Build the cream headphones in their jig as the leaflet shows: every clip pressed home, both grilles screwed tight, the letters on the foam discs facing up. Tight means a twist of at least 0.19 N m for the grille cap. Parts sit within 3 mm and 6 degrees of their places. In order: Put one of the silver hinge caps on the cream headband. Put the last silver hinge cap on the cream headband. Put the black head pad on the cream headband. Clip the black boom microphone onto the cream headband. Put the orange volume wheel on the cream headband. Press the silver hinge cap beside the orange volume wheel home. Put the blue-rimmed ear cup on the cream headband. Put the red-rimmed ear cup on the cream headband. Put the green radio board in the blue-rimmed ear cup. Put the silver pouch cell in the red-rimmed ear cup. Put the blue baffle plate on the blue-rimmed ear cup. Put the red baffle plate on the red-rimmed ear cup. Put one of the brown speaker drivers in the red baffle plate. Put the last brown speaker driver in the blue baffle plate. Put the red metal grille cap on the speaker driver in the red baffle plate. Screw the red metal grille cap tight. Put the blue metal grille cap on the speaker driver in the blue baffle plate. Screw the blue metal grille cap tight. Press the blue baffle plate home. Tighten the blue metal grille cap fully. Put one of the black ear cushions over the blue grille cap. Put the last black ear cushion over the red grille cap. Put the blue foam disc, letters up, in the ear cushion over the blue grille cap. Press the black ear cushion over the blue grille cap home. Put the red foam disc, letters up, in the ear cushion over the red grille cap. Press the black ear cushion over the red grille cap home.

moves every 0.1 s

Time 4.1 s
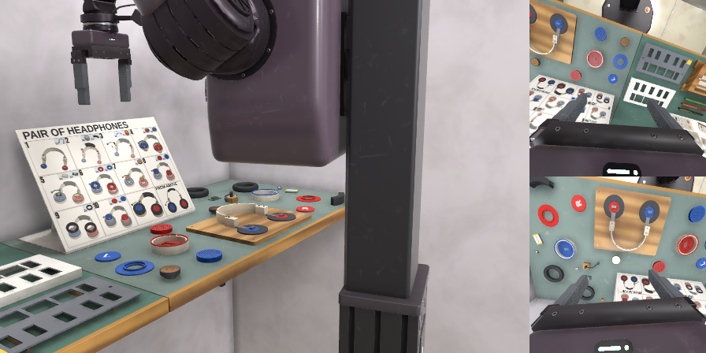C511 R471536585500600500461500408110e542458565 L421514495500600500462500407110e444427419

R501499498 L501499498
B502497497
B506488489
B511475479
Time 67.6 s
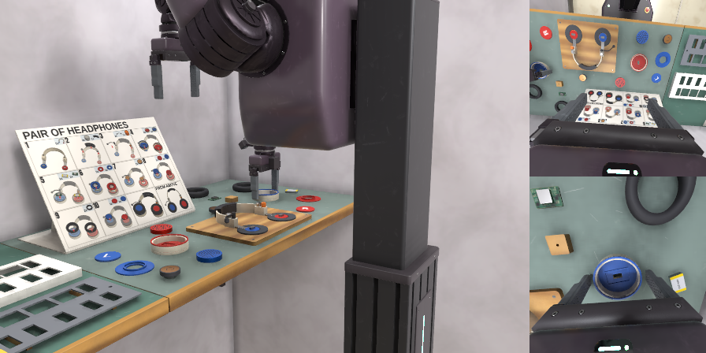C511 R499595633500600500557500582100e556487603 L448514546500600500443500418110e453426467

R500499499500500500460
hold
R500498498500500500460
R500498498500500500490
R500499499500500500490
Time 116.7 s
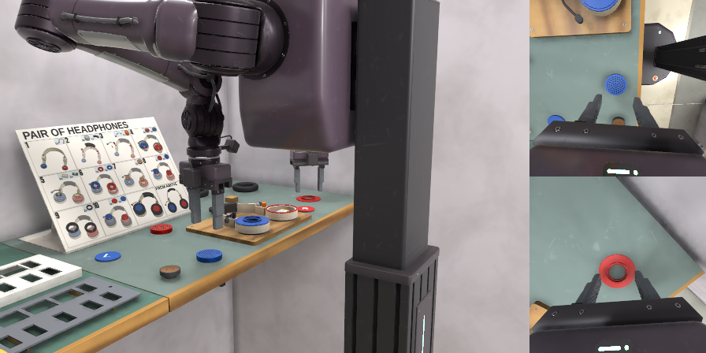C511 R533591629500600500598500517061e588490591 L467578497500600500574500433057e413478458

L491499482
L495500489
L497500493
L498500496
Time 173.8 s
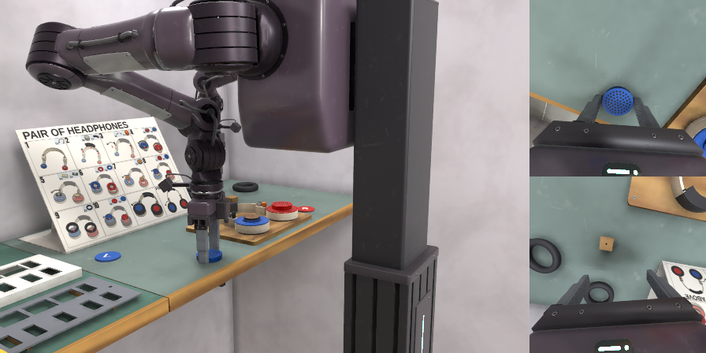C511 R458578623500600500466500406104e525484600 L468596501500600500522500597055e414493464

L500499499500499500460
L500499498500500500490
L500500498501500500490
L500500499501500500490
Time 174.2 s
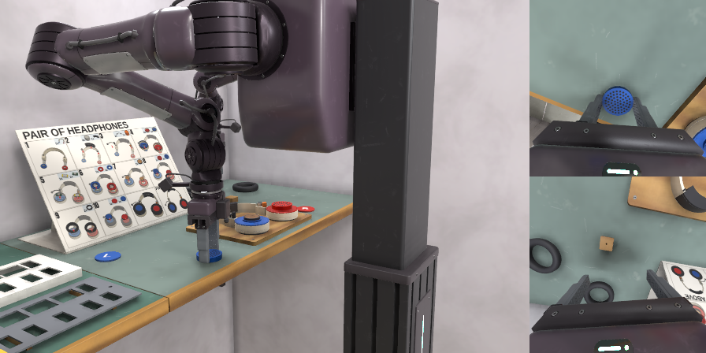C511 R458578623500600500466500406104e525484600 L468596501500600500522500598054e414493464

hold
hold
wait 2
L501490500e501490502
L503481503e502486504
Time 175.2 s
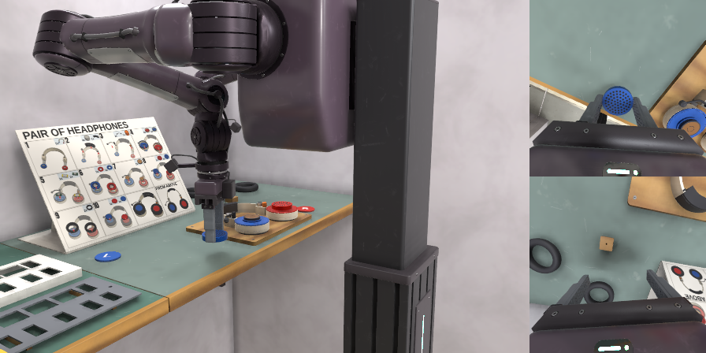C511 R458578623500600500466500406104e524483600 L471586508500600500515500599054e416488469

Re496502499 L512491519500472500500e512490521
Re496503499 L512493519500464500500e512494519
L512494519500458500500e513495519
L512495519500454500500e513497518
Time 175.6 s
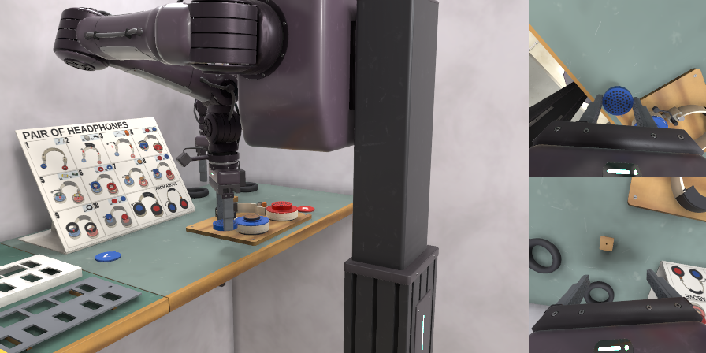C511 R458578623500600500466500406104e525484600 L476583517500600500464500593054e422485478

L512495519500453500500e513497517
R501499498 L512496519500452500500e512496516
L512495520501452500500e514495516
L512496519501453500500e514497515
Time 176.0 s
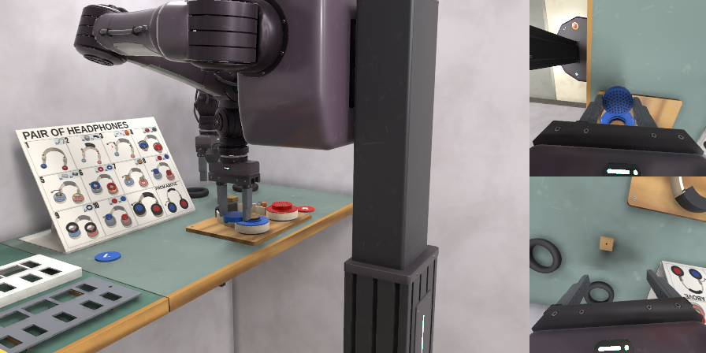C511 R458578623500600500466500406104e525483600 L481581525500600500416500554054e428483486

L512496520501458500500e512504513
L512496520500463499500e512508512
L512498519500472499500
L512498519501482500500
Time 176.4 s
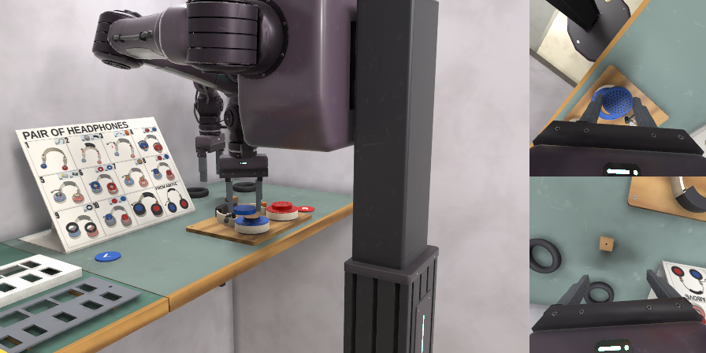C511 R458578623500600500466500406104e525484600 L487580535500600500400500492054e433485492

L511501517501491501500
L509504514500496500500
L505506507500499500500
L502505501
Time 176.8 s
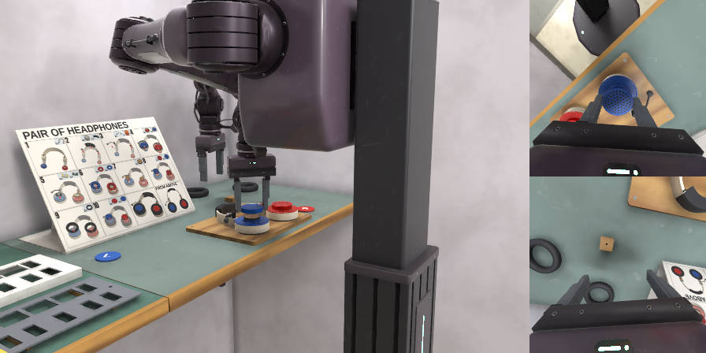C511 R459578624500600500466500406104e525484600 L490582542500600500401500483054e439488496

L500503499
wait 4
L500499498
hold
hold
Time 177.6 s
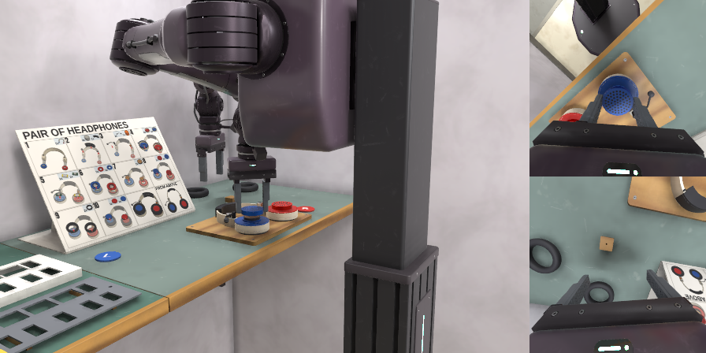C511 R458578623500600500466500406104e525484600 L490583542500600500401500483054e439488496

hold
L500501499
L500503498
L500505498
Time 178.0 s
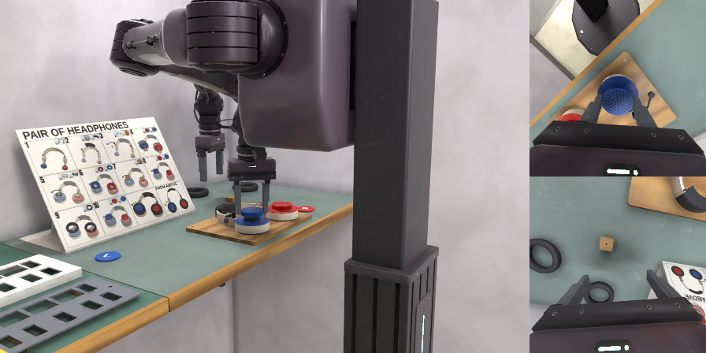C511 R458578623500600500466500406104e525484600 L490584542500600500401500483054e439488496

L500507498
L501507499
L501506499
hold
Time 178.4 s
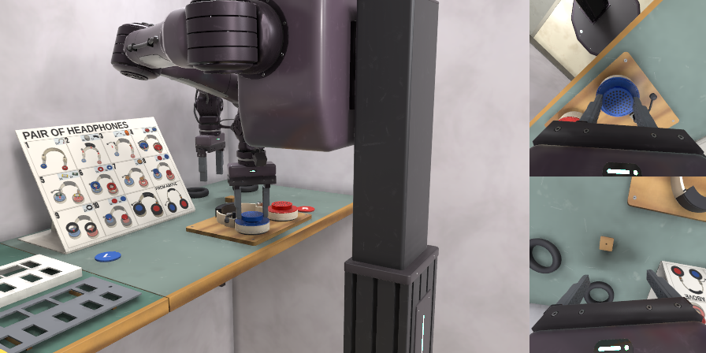C511 R458578623500600500466500406104e525484600 L490586542500600500401500483054e439490496

hold
hold
L500502498500513500500
L500502498500527500500
L500502499500539500500e505485504
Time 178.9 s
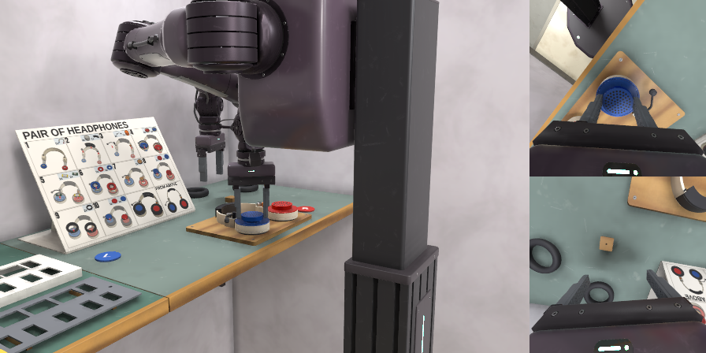C511 R458578623500600500466500406104e524484600 L490586542500600500400500503054e439489496

L500502499500548500500
L500502499501551500500
L500502499501552500500
L500502499500552501500e506491503
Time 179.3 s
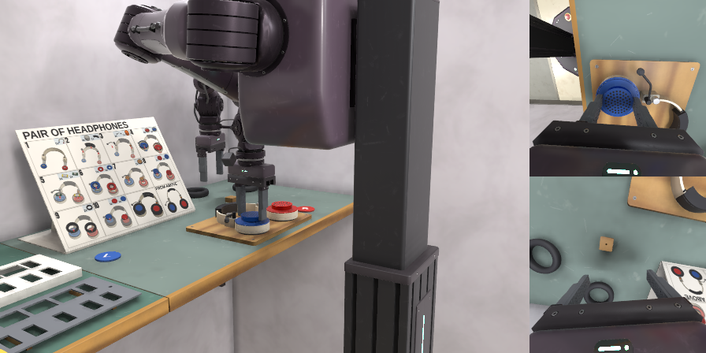C511 R459578623500600500466500406104e524483600 L490586542500600500421500562054e442481498

L500502498500552501500e504497502
L500502498500552500500e500500500
L500502499500552500500e501503501
L500502499501552500500e502500501
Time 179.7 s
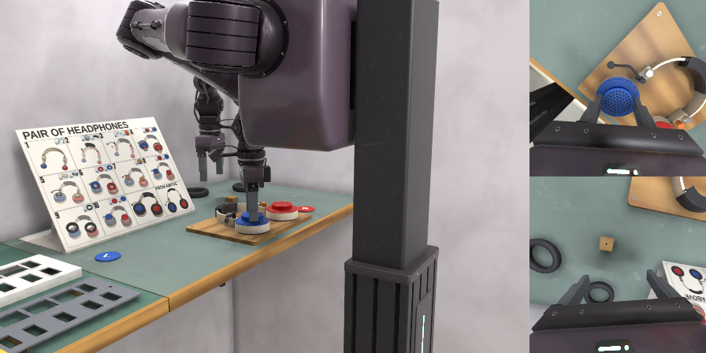C511 R458578623500600500466500406104e524484600 L490586542500600500498500600054e443480498

L500502498501552500500e500501500
L500502499500552500500e501502501
L500502499500552500500e501503501
L500502498501552500500e500503500
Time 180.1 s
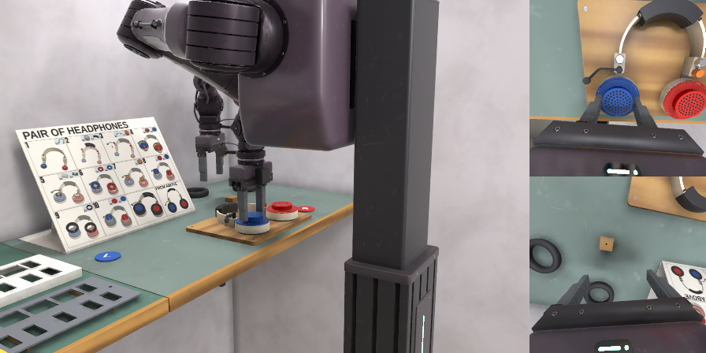C511 R458578623500600500466500406104e524483600 L490586542500600500569500573054e443480498

L500501498501552500500e500501500
L500501498500552500500e499504500
L500501498500552500500e501503501
L500501498500552500500e500500500
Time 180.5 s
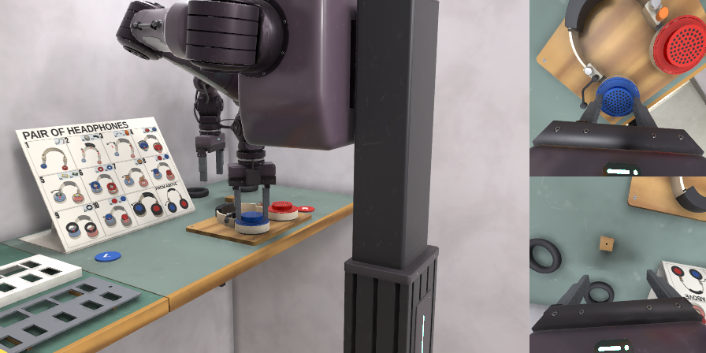C511 R458578623500600500466500406104e524483600 L490586542500600500600500503054e443480498

L500501498500552500500e500501500
L500501498500552500500e502499501
L500501498500552500500e499503500
L500501498500552500500e499503500
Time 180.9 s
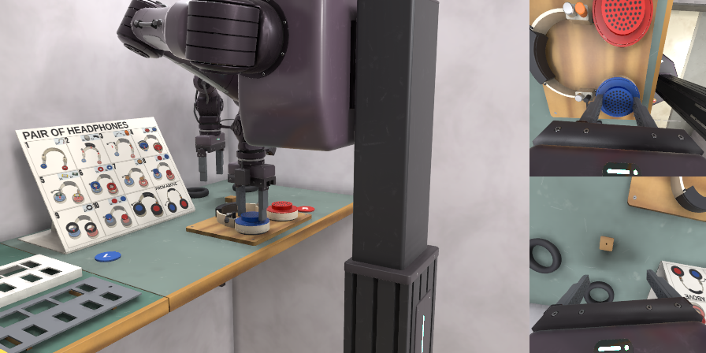C511 R458578623500600500466500406104e524483600 L490586542500600500573500432054e443480498

L500501498500552500500e502500501
L500501498500552500500e502500501
L500501498500552500500e502500501
L500501498500552500500e499504500
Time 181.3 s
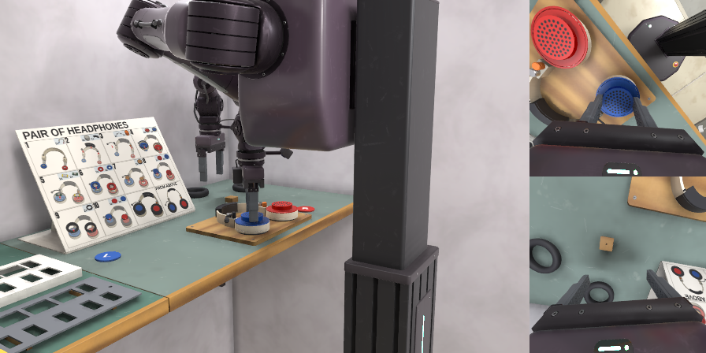C511 R458578623500600500466500406104e524484600 L490586542500600500504500400054e443479498

L500501498500550500500
L500501498500543500500
L500501498500534500500
L500501498500519500500
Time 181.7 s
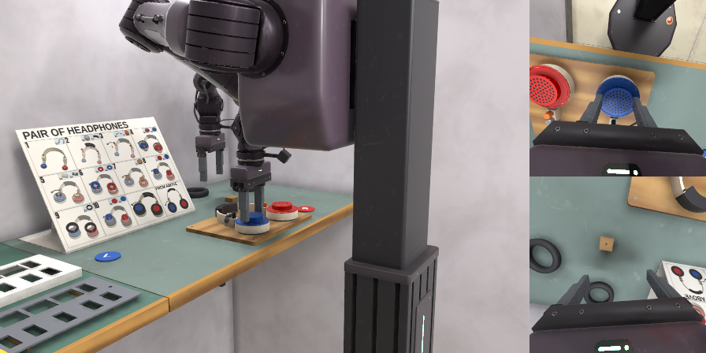C511 R458578623500600500466500406104e524483600 L490586542500600500448500415054e445476499

hold
hold
L500499499
hold
hold
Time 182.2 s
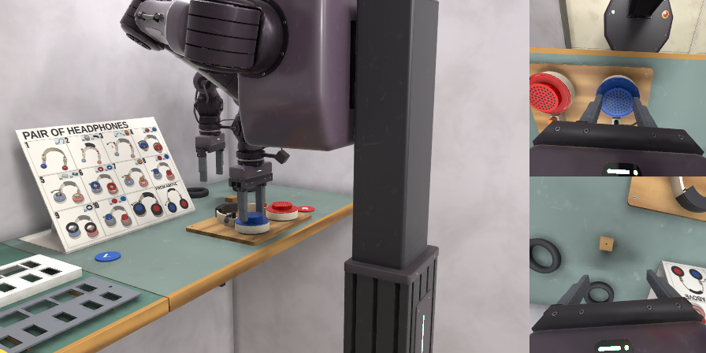C511 R458578623500600500466500406104e524484600 L490586542500600500439500421054e445475499

hold
L500499498500500500514
L500499498500500500510
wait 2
L501500499500499500500
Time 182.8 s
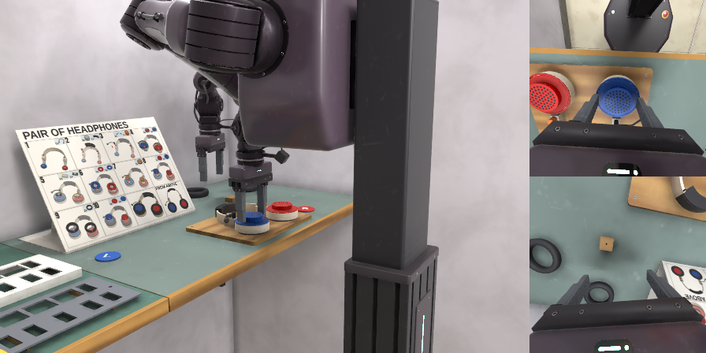C511 R458578623500600500466500406104e524483600 L490586542500600500439500421068e445475499

L501500499500490500500
L500501498500478500500
L500501498501466500500
L501500498501457500500
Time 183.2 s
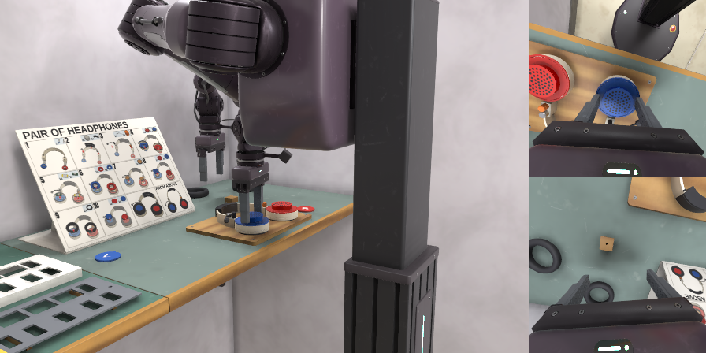C511 R459578623500600500466500406104e524483600 L490587542500600500459500409064e443479498

L500499498500453500500
L500499499500451500500
L501500499500451500500
L500500499500452500500
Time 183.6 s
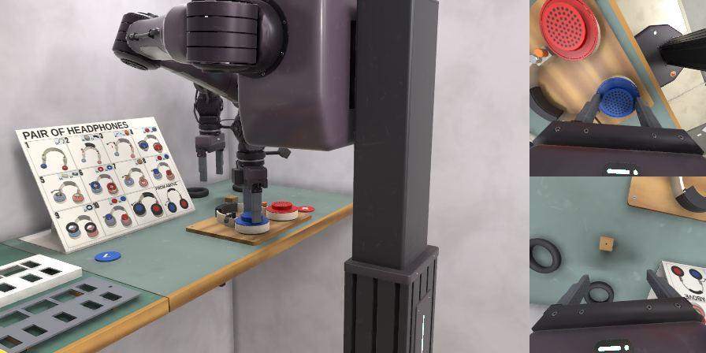C511 R458578623500600500466500406104e524483600 L490587542500600500538500408064e440486497

L500499498500451500500
L500499498500451500500
L500500499500452500500e499511499
L500500499500452500500e500504500
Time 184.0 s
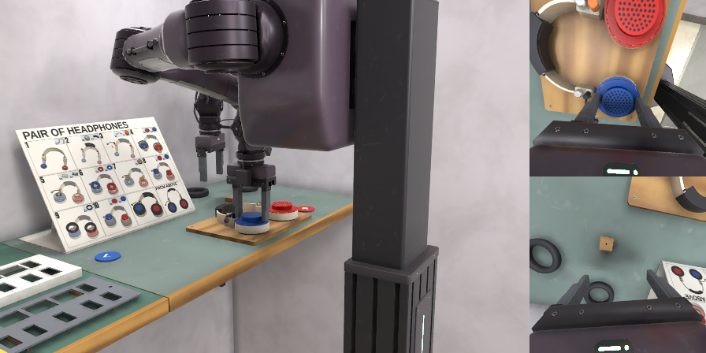C511 R458578623500600500466500406104e525484600 L490587542500600500591500458064e439492496

L501499499500451500500
L501499498500451500500e500501500
L500500497500452500500e500499500
L500499498500452500500e501495501
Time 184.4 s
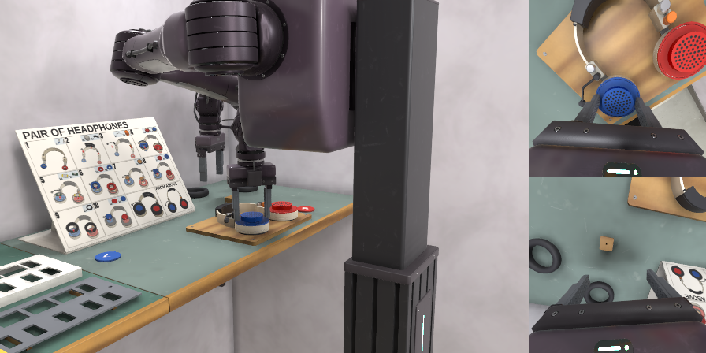C511 R458578623500600500466500406104e525484600 L490587542500600500595500530064e438493495

L500499499500451500500
L501500499500452500500e502499502
L501500499500458500500
L500499499500467500500
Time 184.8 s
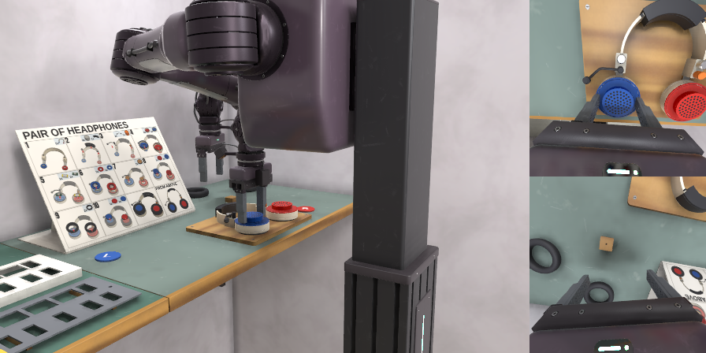C511 R458578623500600500466500406104e525484600 L490587542500600500554500584064e439493496

L500499498500480500500
L500500498500492500500
hold
L500499499500501500460
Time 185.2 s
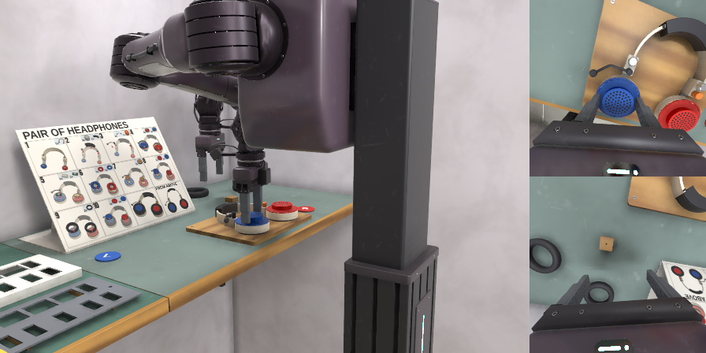C511 R458578623500600500466500406104e525484600 L490587542500600500537500593064e438495495

L501499498500501500460
L500499499500500501460
L500499499
L500499498501500500490
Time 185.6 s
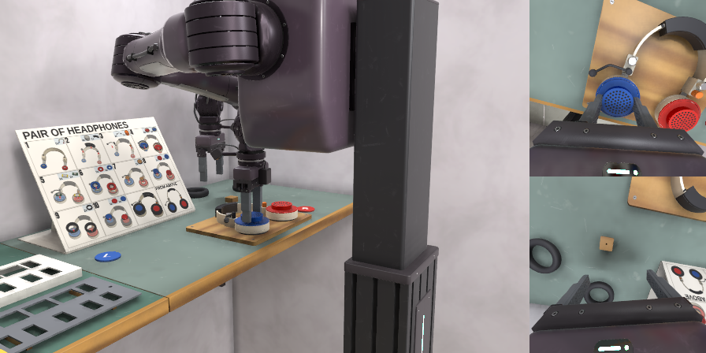C511 R458578623500600500466500406104e525484600 L490587542500600500537500593054e439495496

L500499498501500500490
L500499499500501500490
L500499499500511500500
L500499499500523500500
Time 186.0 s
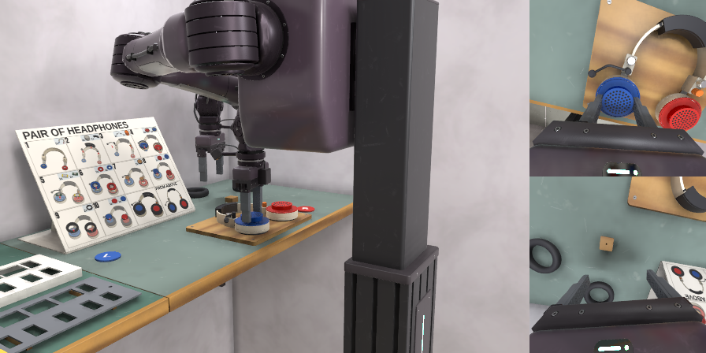C511 R458578623500600500466500406104e525484600 L490587542500600500544500590054e438494495

L500499498500536500500e503487503
L500499498501545500500
L500499498501549500500
L501499499500550500500
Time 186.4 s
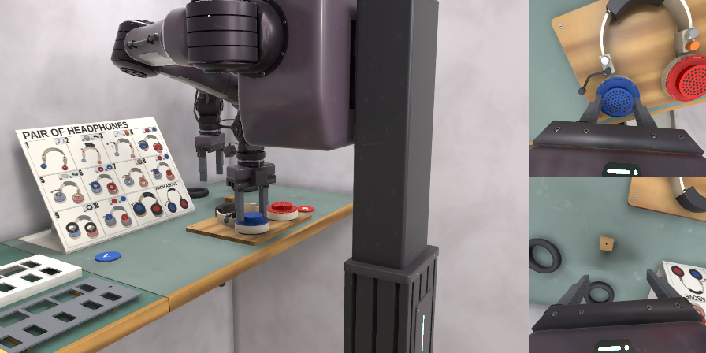C511 R458578623500600500466500406104e524483600 L490587542500600500584500555054e440488497

L501499499500551500500
L501499499501551500500
L500499498500551500500
L500499498500551500500e505489502
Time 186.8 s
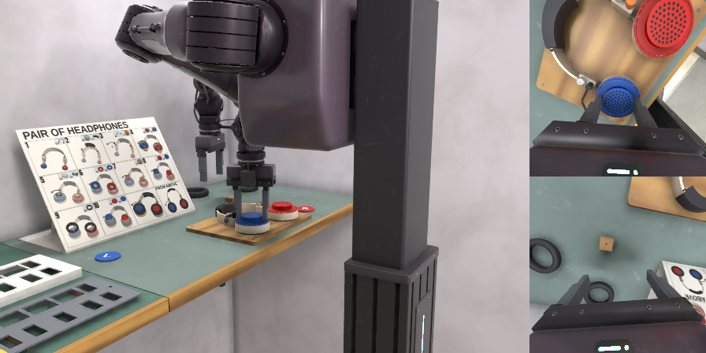C511 R458578623500600500466500406104e524483600 L490587542500600500596500472054e443481498

L500499498500550500500e502496501
L500499499500550500500e500499500
L500499499500551500500e499503500
L501499498500551500500e500499500
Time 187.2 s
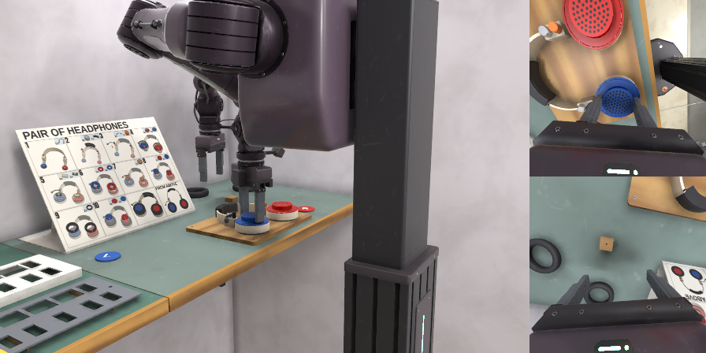C511 R458578623500600500466500406104e524483600 L490587542500600500549500413054e443480498

L500499498500550500500e500500500
L501499499500551500500e500500500
L500499499500551500500e500499500
L500499499500550500500
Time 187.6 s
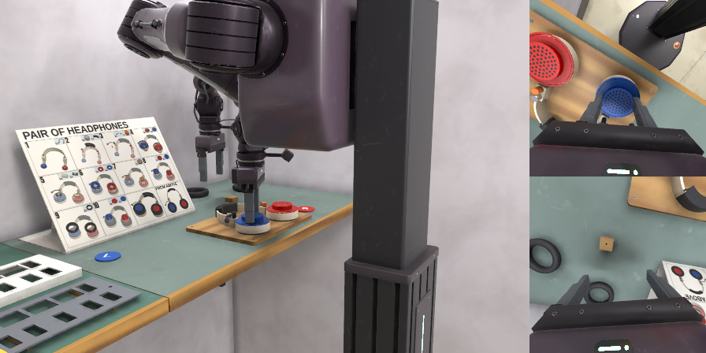C511 R458578623500600500466500406104e525484600 L490587542500600500474500403054e443479498

L500499498500543500500
L501498498500535500500e503494501
L501498498500521500500
L500499499
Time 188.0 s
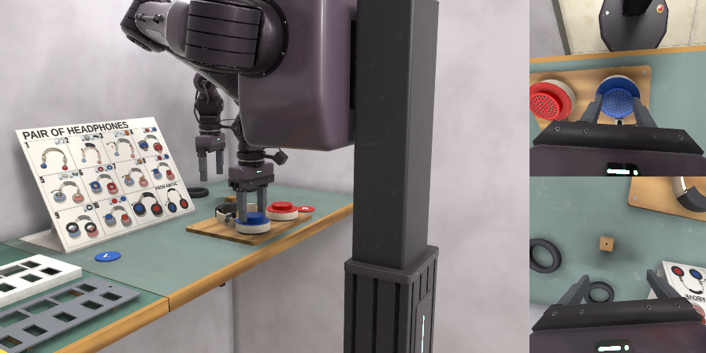C511 R459578623500600500466500406104e525483600 L490587542500600500430500429053e445476499

L500499499501501500500
L500499499
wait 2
L500499499500500500514
L500499499500500500510
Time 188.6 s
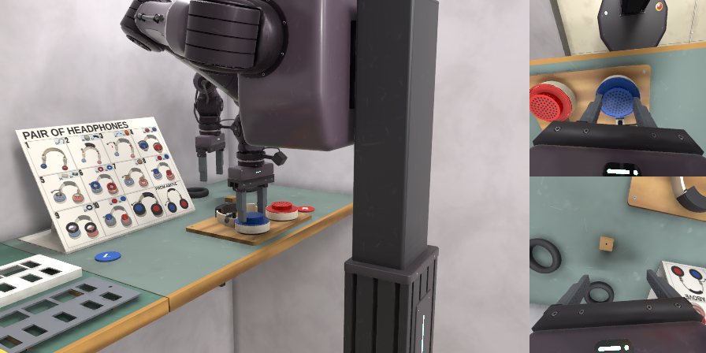C511 R458578623500600500466500406104e525483600 L490587542500600500429500430053e445476499

hold
hold
L500499498501499500500
L500499498501490500500
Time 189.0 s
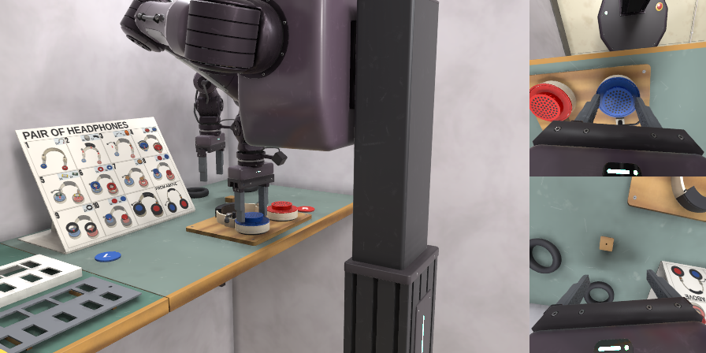C511 R458578623500600500466500406104e525483600 L490587542500600500429500429063e445476499

L501499498500477500500
L501500498500464500500
L500500499500454500500
L500499499500450500500
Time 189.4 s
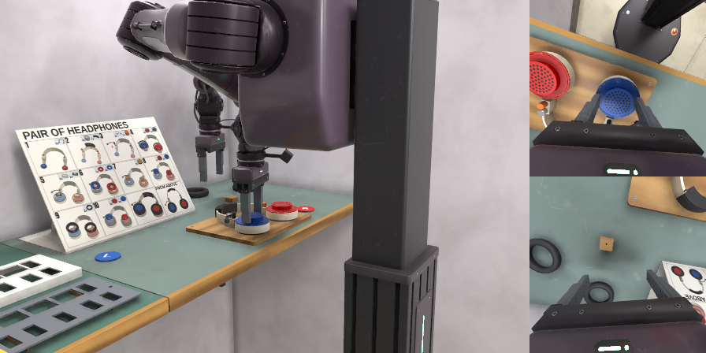C511 R458578623500600500466500406104e524484600 L490587541500600500464500407063e442481498

L500499499500449500500
L501500498500449500500
L501500498500449500500
L500499499501449500500
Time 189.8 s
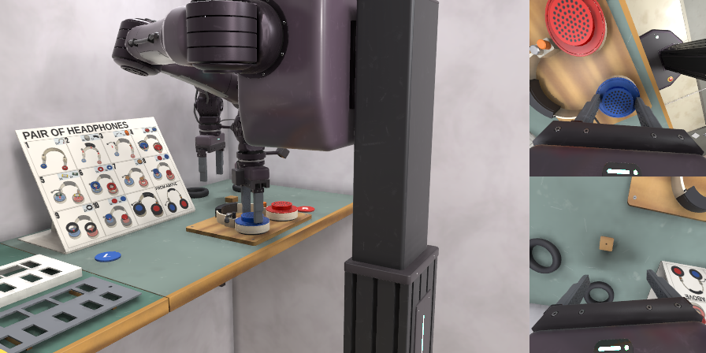C511 R458578623500600500466500406104e525484600 L490587542500600500548500412063e440489497

L500499499501449500500
L500499498500449500500e499507499
L500500498500449500500
L501500499500449500500e502501501
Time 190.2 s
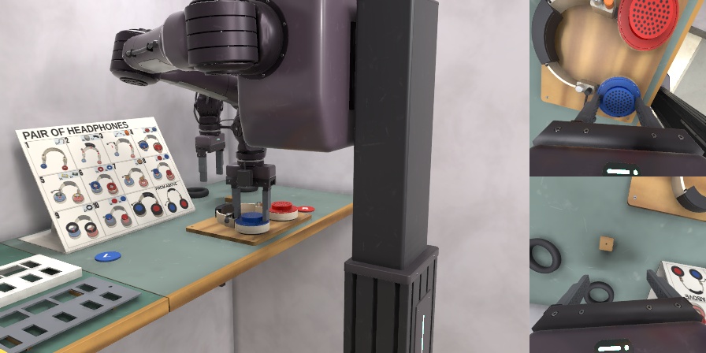C511 R458578623500600500466500406104e525484600 L490587542500600500596500471063e438494495

L501499499500449500500e502500501
L500499499500449500500e501498501
L500500498500449500500e500501500
L500499499500449500500e501498501
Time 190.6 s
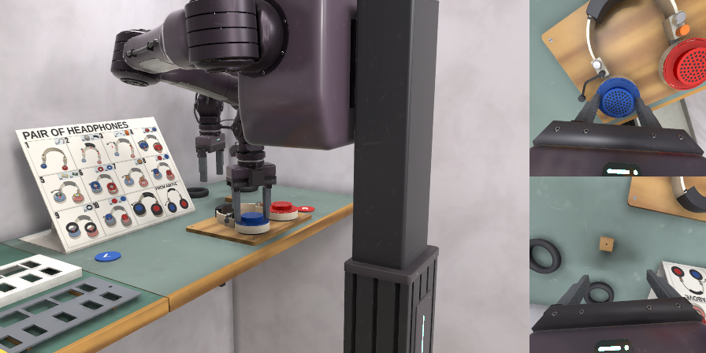C511 R459578623500600500466500406104e524483600 L490587542500600500588500547063e439493496

L500499499500449500500e500501500
L500499498500449500500e501500501
L500499498500449500500e500501500
L500499499500456500500e501498501
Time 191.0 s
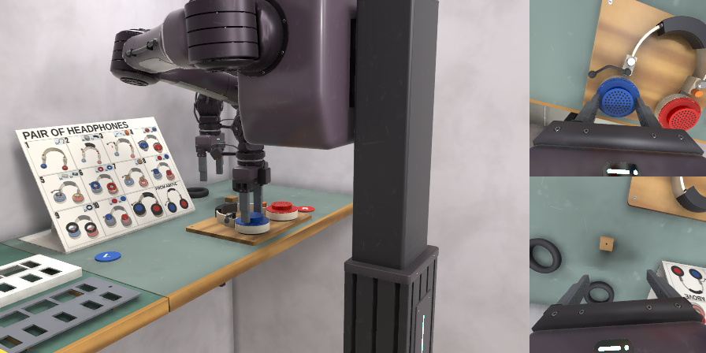C511 R458578623500600500466500406104e524483600 L490587542500600500539500592063e438493495

L501500498500465500500e501498501
L501499498500479500500
L501499498500492500500
L500499499
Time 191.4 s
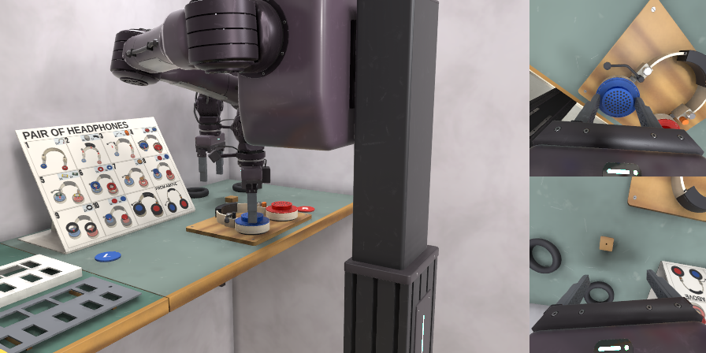C511 R458578623500600500466500406104e524483600 L490587542500600500496500600063e439493496

L500500499500500500460
L500500499500501500460
L500500498500501500460
L500499498501500500460
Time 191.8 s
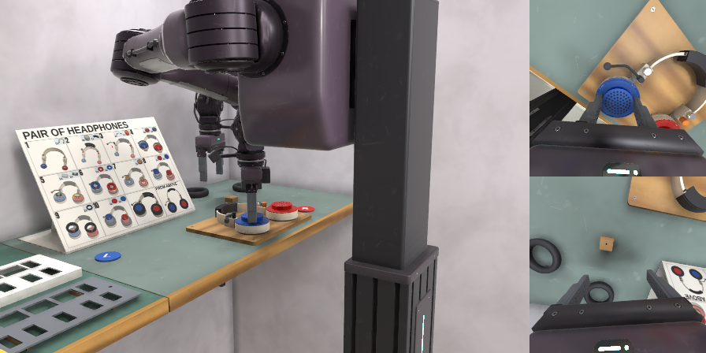C511 R458578623500600500466500406104e524483600 L490587542500600500496500600054e439493496

L500499498500501500490
L501499499500511500490
L501499499501524500490
L501499499501537500500
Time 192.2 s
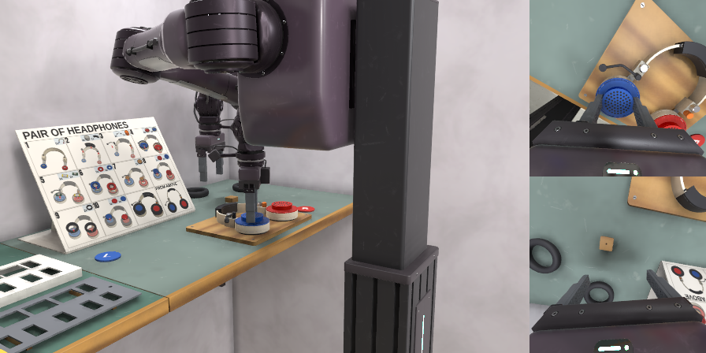C511 R458578623500600500466500406104e524483600 L490587542500600500514500599054e439491496

L501499499500547500500
L501499499500551500500
L500499499501552500500e507481504
L500499498501552500500
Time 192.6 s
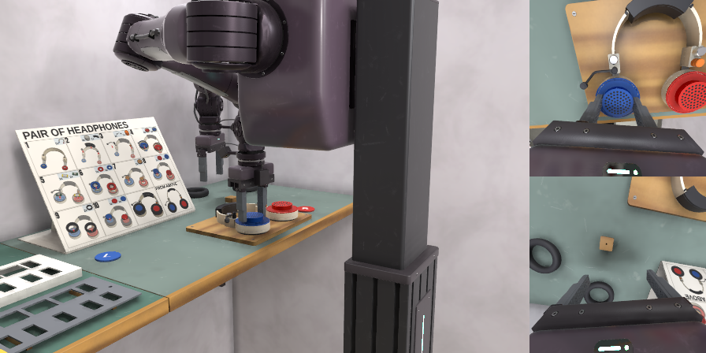C511 R458578623500600500466500406104e525483600 L490587542500600500571500571054e441484498

L500499498500552500500
L500499498500553500500e504493502
L500499499501553500500e498501499
L500499499501552500500e500501500
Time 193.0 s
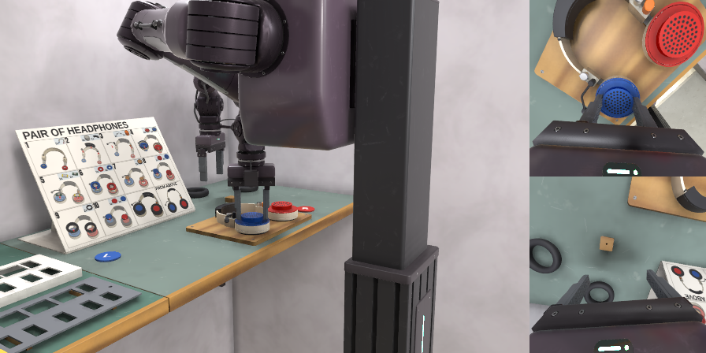C511 R458578623500600500466500406104e524483600 L490587542500600500599500488054e443480498

L500499498500552500500e500500500
L500499498500552500500e500500500
L500499498500552500500e500500500
L500499499500552500500e500500500
